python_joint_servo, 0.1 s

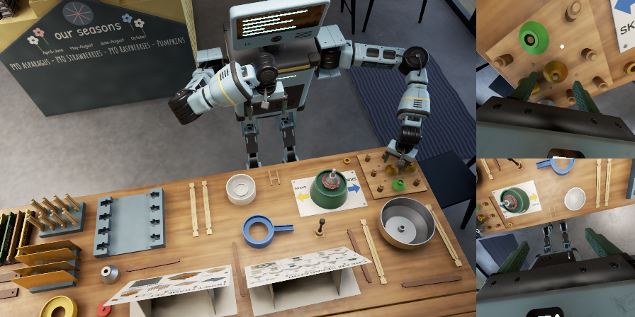R joints 131 22 -67 100 -61 115 -91, 356 -78 495, 0 0 -100, 0 -100 0, 110. L joints 109 75 -117 99 86 -65 -20, 411 482 70, 0 0 -100, -70 -72 0, 70. Torso joints 475. Base. Camera 1189 -226 1469, -56 2 -83, 15 98 -8
right.servo_j([2.281, 0.382, -1.177, 1.740, -1.058, 2.001, -1.590])
right.gripper.move(0.110)
left.servo_j([1.900, 1.315, -2.051, 1.722, 1.508, -1.127, -0.354])
left.gripper.move(0.070)
torso.move(0.475)
base.move(0.000, 0.000, 0.000)

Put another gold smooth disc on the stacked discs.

right.servo_j([2.274, 0.384, -1.180, 1.743, -1.060, 1.998, -1.592])
left.servo_j([1.871, 1.288, -2.092, 1.691, 1.508, -1.054, -0.355])
torso.move(0.476)
